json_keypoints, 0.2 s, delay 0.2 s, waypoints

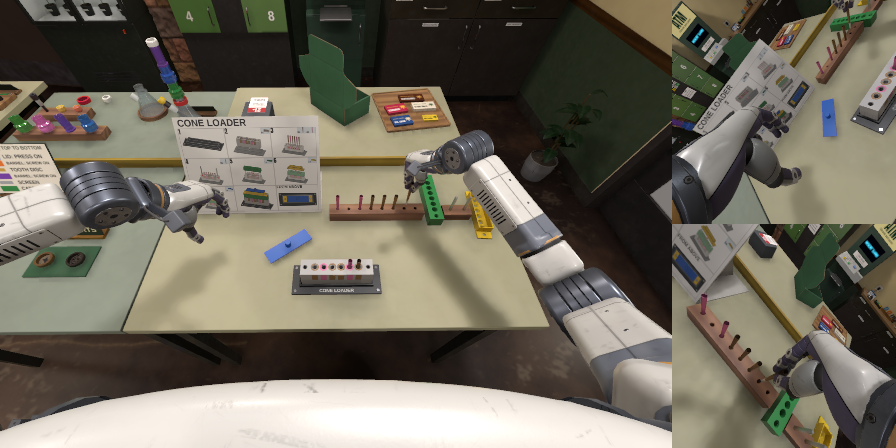R 646 -204 140, 0 0 -100, 93 36 0, 1, tips 15 37 124, 24 51 126, 7 55 126, -10 41 62, -21 39 56. L 464 267 216, 0 0 -100, -91 41 0, 59, tips 15 -9 124, 24 -84 126, 6 -84 125, -10 -40 66, -22 -39 60. Base. Head 0 55. Camera 122 0 706, 57 0 -82, 0 -100 0
{"right": {"points": [645.6, -204.6, 260.0, 635.7, -208.3, 140.0, 655.6, -200.7, 140.0], "thumb": [15.2, 36.9, 124.5], "index": [23.6, 51.5, 126.0], "middle": [6.5, 54.7, 125.6], "ring": [-9.8, 40.6, 62.5], "little": [-20.9, 39.3, 56.5]}, "left": {"points": [464.3, 266.9, 335.6, 427.9, 283.6, 215.7, 500.3, 250.9, 215.4], "thumb": [15.1, -9.4, 124.5], "index": [24.0, -83.8, 125.6], "middle": [6.0, -83.9, 125.4], "ring": [-9.8, -40.2, 66.2], "little": [-21.6, -39.2, 59.6]}, "base": [0.0, 0.0, 0.000], "head": [0.002, 0.961]}

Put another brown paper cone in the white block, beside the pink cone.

{"right": {"points": [591.1, -154.2, 313.8, 581.4, -157.7, 193.8, 600.1, -150.6, 193.8], "thumb": [15.1, 41.0, 123.3], "index": [23.8, 50.2, 124.8], "middle": [6.3, 51.9, 124.4], "ring": [-9.9, 40.6, 64.0], "little": [-20.5, 39.3, 56.3]}, "left": {"points": [464.5, 267.5, 335.1, 427.5, 283.1, 215.2, 500.6, 250.9, 215.0], "thumb": [15.2, -8.5, 124.4], "index": [24.1, -83.9, 125.6], "middle": [6.0, -84.3, 125.4], "ring": [-9.8, -40.2, 65.6], "little": [-21.2, -38.4, 59.0]}, "base": [0.0, -0.4, 0.000], "head": [-0.011, 0.956]}
